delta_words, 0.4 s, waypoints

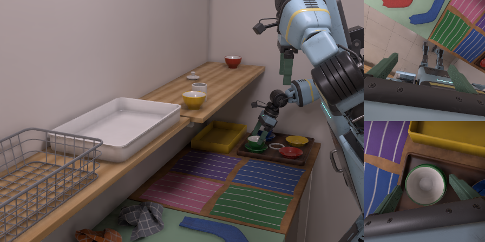R 351 767 1977, -42 91 -2, -5 0 100, 104. L 292 300 1260, 0 100 0, 12 0 99, 110. Base. Camera 842, 0 33 94, 100 0 0

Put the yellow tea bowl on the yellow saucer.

R right 36 up 127 near 73 cw 1 tipright 7
